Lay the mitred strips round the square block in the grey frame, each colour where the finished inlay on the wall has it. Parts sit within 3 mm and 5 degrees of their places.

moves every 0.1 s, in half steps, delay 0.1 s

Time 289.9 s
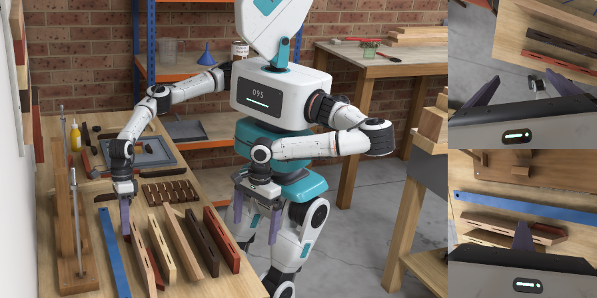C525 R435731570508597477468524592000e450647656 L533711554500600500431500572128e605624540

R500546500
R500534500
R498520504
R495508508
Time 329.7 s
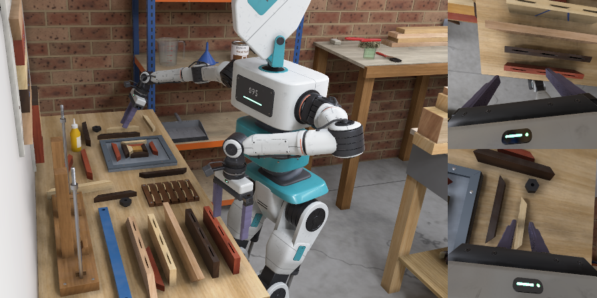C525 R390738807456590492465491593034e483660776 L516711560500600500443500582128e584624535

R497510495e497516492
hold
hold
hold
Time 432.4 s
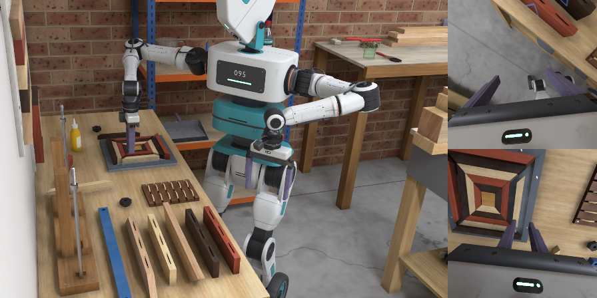C525 R414723709497600500535501406034e410637781 L547711614500600500412500547128e619624622

R441498405497496507500
R441502405497496509500e484540420
R439504406497496509500
R439504406495496508500
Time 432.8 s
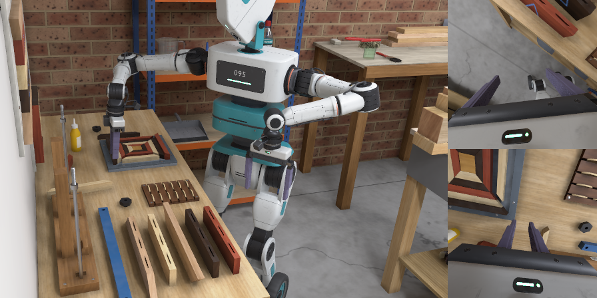C525 R401721688493600498537501407034e405648764 L547711614500600500412500547128e619624622

R439508406495496508500
R439512406494496509500
R441516409494496509500
R447514418495496508500
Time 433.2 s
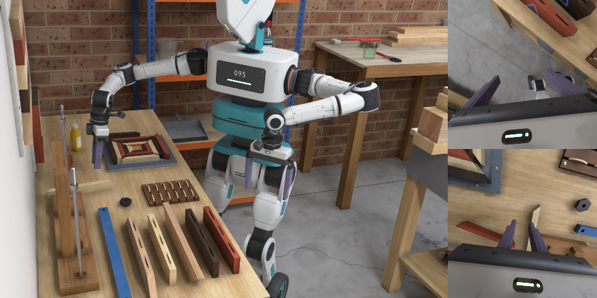C525 R388723668488599496540501408034e405654745 L547711614500600500412500547128e619624623

R460510442497496507500
R477506468497498507500
R490504488
R496502498
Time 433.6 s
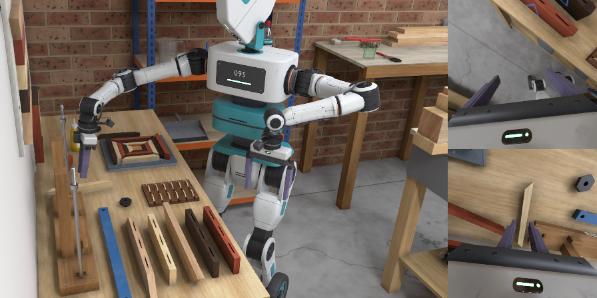C525 R379725655485599494542500409034e407656732 L547711614500600500412500547128e619624622

hold
hold
R495514496500498500500
R493528493
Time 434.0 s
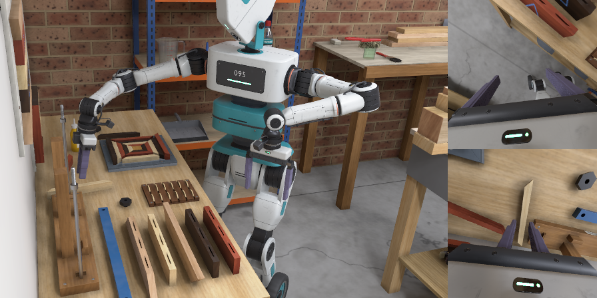C525 R379725654484598493542500409034e407656732 L547711614500600500412500547128e619624622

R493540493500498500500
R492542495
R493536497
R496526498500498500465
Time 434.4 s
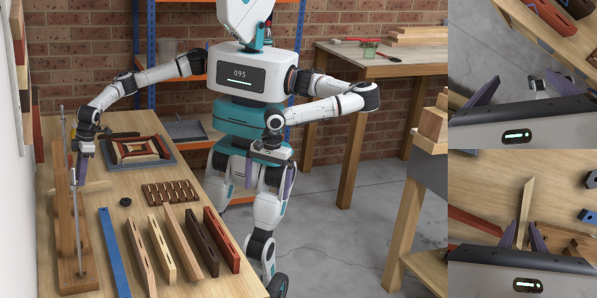C525 R377734653484599493543500410034e409660729 L547711614500600500412500547128e619624622

R499514498
R499506498
hold
hold
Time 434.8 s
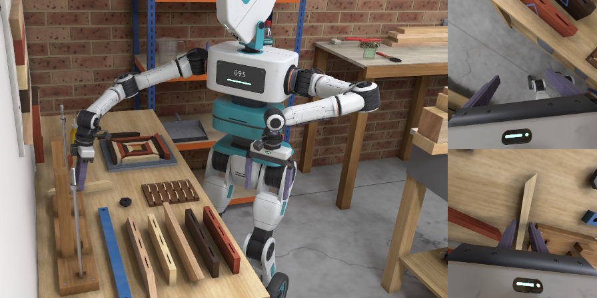C525 R377737653484599493544500410034e410660729 L547711614500600500412500547128e619624622

hold
hold
hold
hold
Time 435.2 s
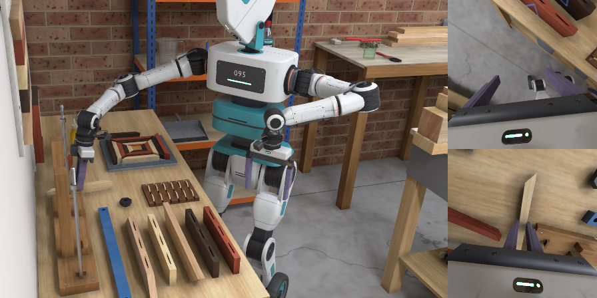C525 R377737653484599493544500410019e410661729 L547711614500600500412500547128e619624622

R500488500
R501472502500502500500
R503454508498508501500
R507442522500518500500
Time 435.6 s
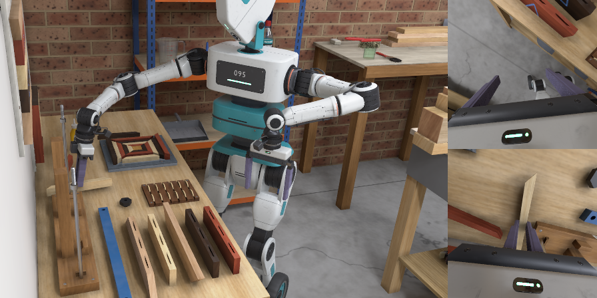C525 R377733653484598493543500410019e409659729 L547711614500600500412500547128e619624622

R513440549500538500500
R519450573499558498500
R523472590501570497500
R525490594501574497500
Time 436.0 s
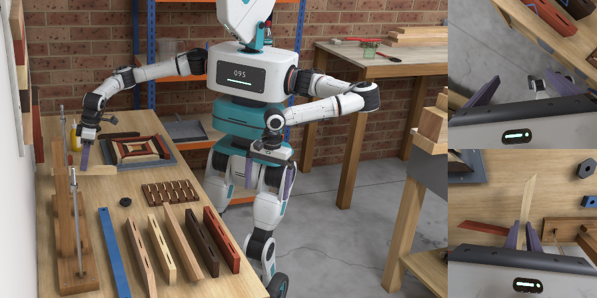C525 R380721665482598497511499401019e406655739 L547711614500600500412500547128e619624622

R525498594502576499500
R526500595502576499500
R526502595502576499500
R526502595502576499500
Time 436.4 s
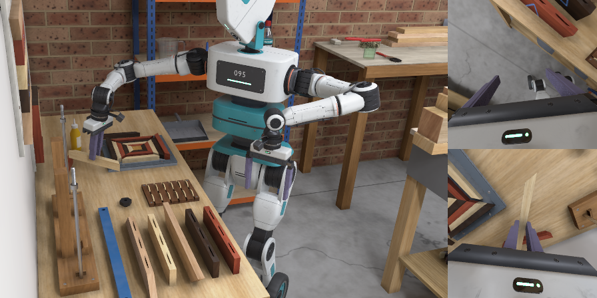C525 R386720686484598507455499411019e405653753 L547711614500600500412500547128e619624622

R526500595502576499500
R526500595500576500500
R525500594499576498500
R525500594501576497500
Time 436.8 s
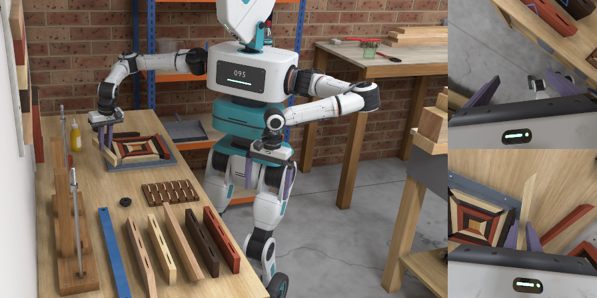C525 R392721709492599515410499456019e407644773 L547711614500600500412500547128e619624622

R525500594502576499500
R526500595502576499500
R526498595500576500500
R525498594500576500500
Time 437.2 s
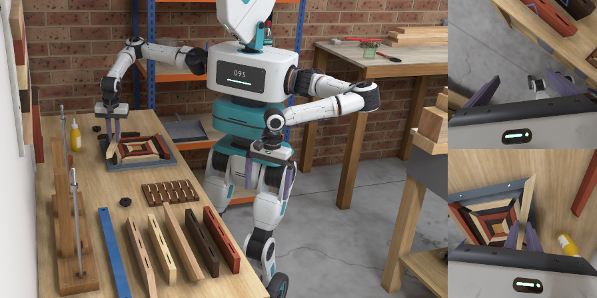C525 R397721727501598517400500506019e411634784 L547711614500600500412500547128e619624622

R525500594502576499500e547436558
R525500594502576499500e552442554
R525500594500574500500
R525500594500574500500
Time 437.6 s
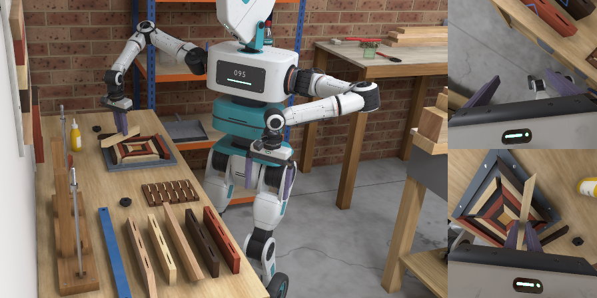C525 R402721748510598514420500560019e421619797 L547711614500600500412500547128e619624622

R524500589502572499500
R522500581502564499500
R514500558500544500500
R508498531501524502500e522494512
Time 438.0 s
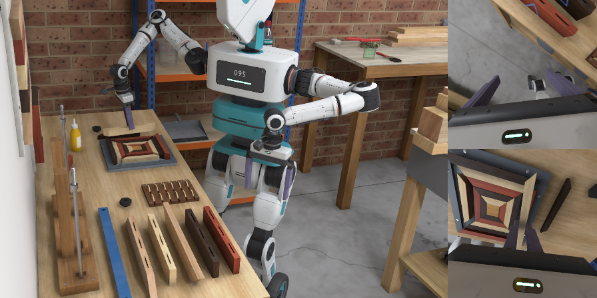C525 R407721767516598507460500591019e434608805 L547711614500600500412500547128e619624622

R503498512503510501500e509500506
hold
hold
hold
R494514516
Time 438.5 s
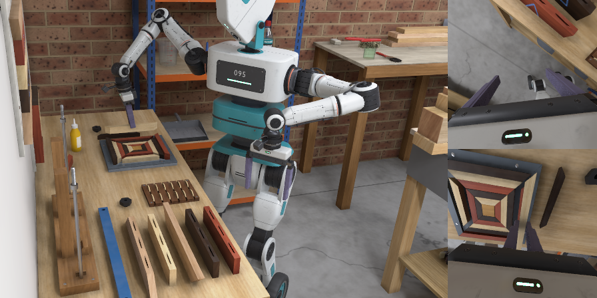C525 R408721769516598506466500594019e437607807 L547711614500600500412500547128e619624622

R489528531
R492540524
R497544507500500500500
R503532491500500500500
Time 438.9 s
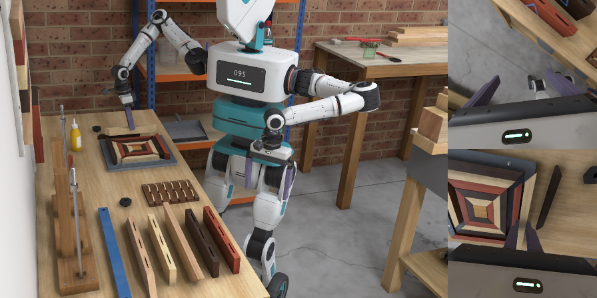C525 R406728774517598506466500594019e434609806 L547711614500600500412500547128e619624622

R507516478
R510504475
R511500476
R507500486
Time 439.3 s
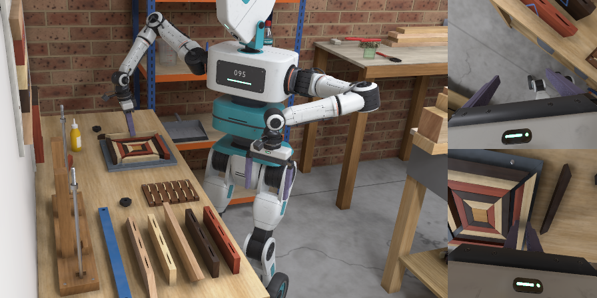C525 R408731769516598506466500594019e432611804 L547711614500600500412500547128e619624622

R505500492501500497500
R500502496501500494500
R498504497
R496506498
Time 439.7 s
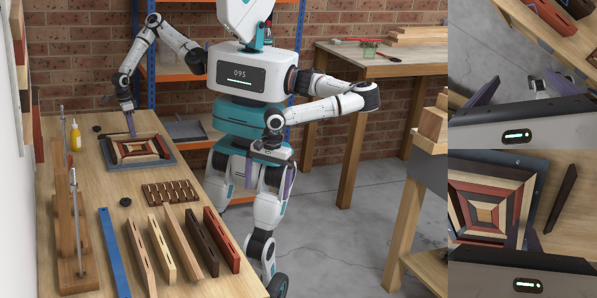C525 R408732768519598507466500594019e430612803 L547711614500600500412500547128e619624622

R497508499
R500510500499500503500
R501510502498500504500
hold
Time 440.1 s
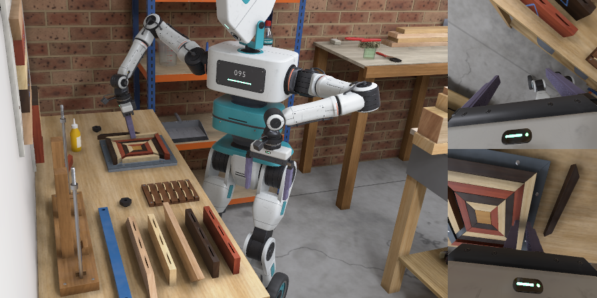C525 R408733768518598506467500594019e430612803 L547711614500600500412500547128e619624622

R501502502500500500500
hold
hold
R500502500500500500515
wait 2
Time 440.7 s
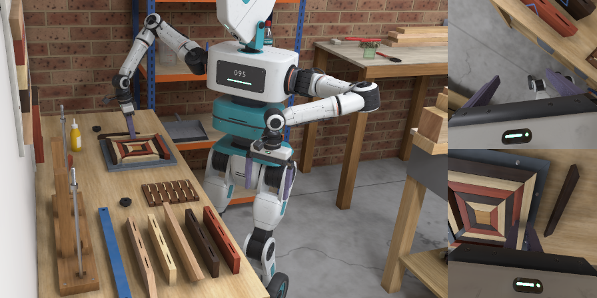C525 R408734768517598505466501594019e430612803 L547711614500600500412500547128e619624622

hold
hold
hold
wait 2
R500490500
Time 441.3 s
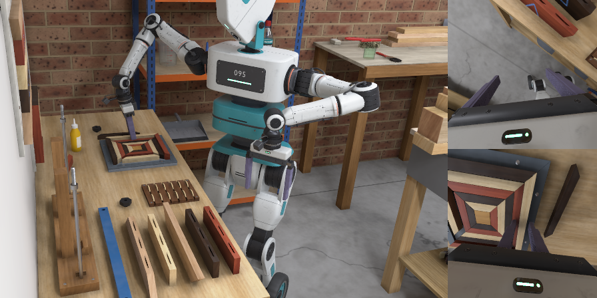C525 R408734768517598505466501594034e430612803 L547711614500600500412500547128e619624622

R499478503
R493464507e520490513
R482460516
R457470537500502500500
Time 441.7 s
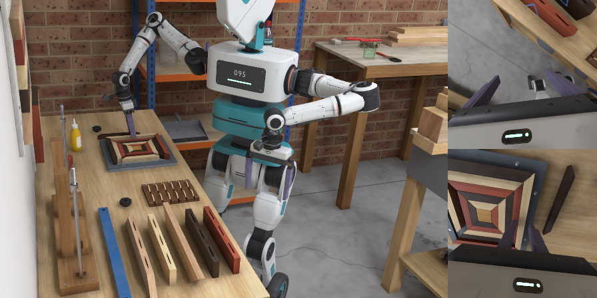C525 R408729769517598505466500594034e433610805 L547711614500600500412500547128e619624622

R436486556
R427502564500502500500
R431510559500502500500e484528498
R451510542
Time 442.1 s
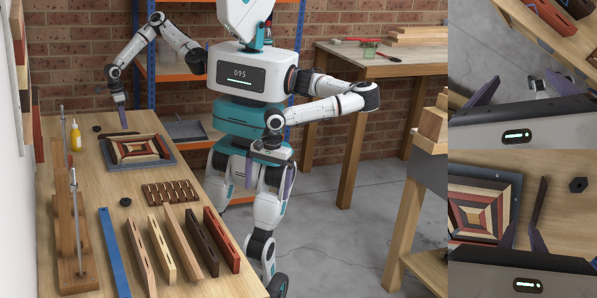C525 R396726779517598505468501595034e434611806 L547711614500600500412500547128e619624622

R473506525501502502500
R489502512
hold
hold
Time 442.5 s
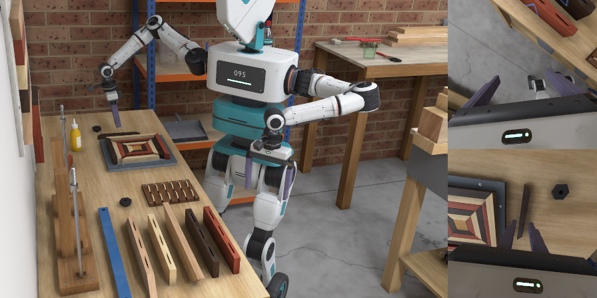C525 R388727786517599505469501595034e432614805 L547711614500600500412500547128e619624623

R496516498
R494530499502500499500
R497542499
R503546501
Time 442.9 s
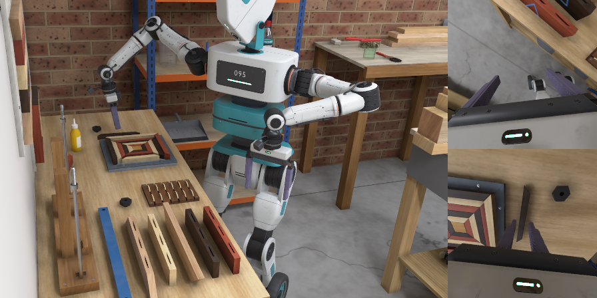C525 R387732786517598506469500595034e428617803 L547711614500600500412500547128e619624623

R504538500
R503526501501498502466
R501516502
R500508500
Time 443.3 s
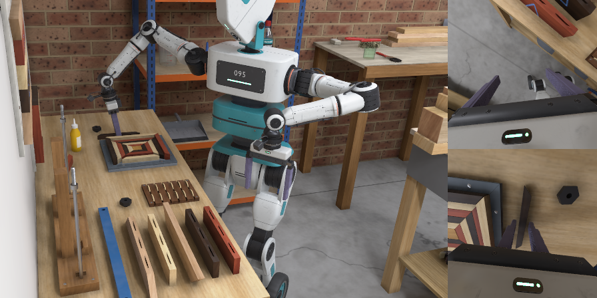C525 R388739786517598506468500595034e426619802 L547711614500600500412500547128e619624623

hold
hold
hold
hold
R500488500
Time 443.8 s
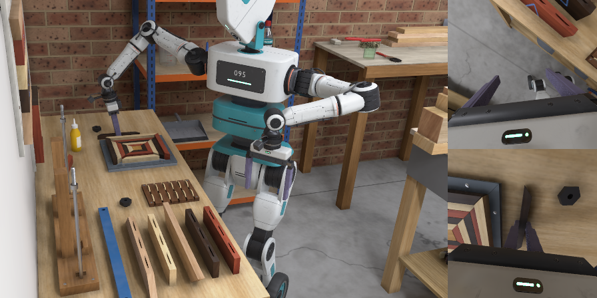C525 R388739786517598506468499595018e426620802 L547711614500600500412500547128e619624623

R501474497
R506454491
R514440477e528474518
R528436448e527476516
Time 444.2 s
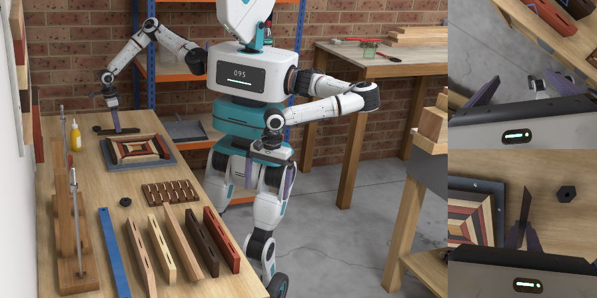C525 R389732784516598506468499595018e428617803 L547711614500600500412500547128e619624622

R543440420499500498500
R552460404
R555480398
R556494395
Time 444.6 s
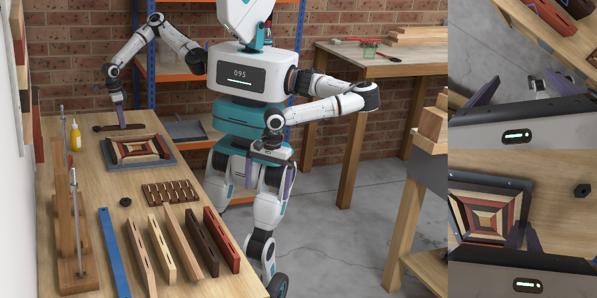C525 R400721763516598506468499595018e431611804 L547711614500600500412500547128e619624622

R557500396
R557502396497498499500
R556502395e458548472
R554506396500500500500e451558465
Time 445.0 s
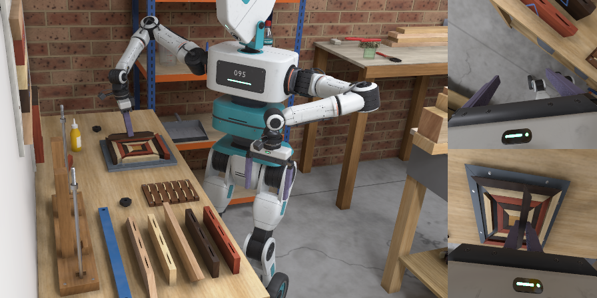C525 R413721740516598506467500594018e423618798 L547711614500600500412500547128e619624622

R554508396500500500500
R554510403
R549508411
R534506438
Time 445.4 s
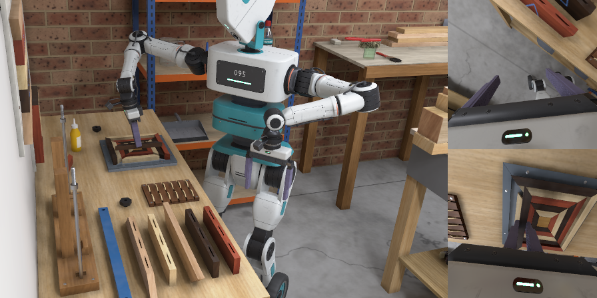C525 R423723721516598507467499594018e414629789 L547711614500600500412500547128e619624622

R518504465
R507502486
R502500496
hold
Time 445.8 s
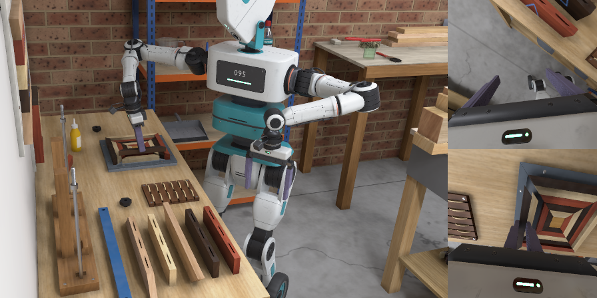C525 R427724714516598506467500594018e410637782 L547711614500600500412500547128e619624622

hold
R500514500500498500500
R498530501
R498540501
R500540504
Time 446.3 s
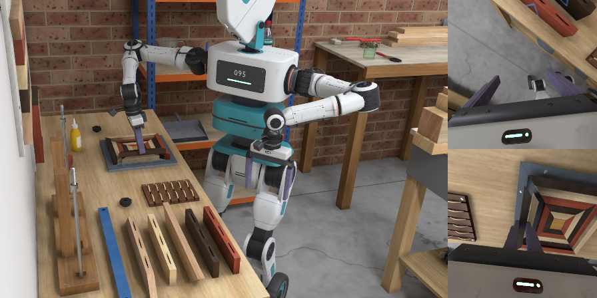C525 R426728714516598506466500594018e410638781 L547711614500600500412500547128e619624622

R496528512
R491514523
R489504526
R492500524
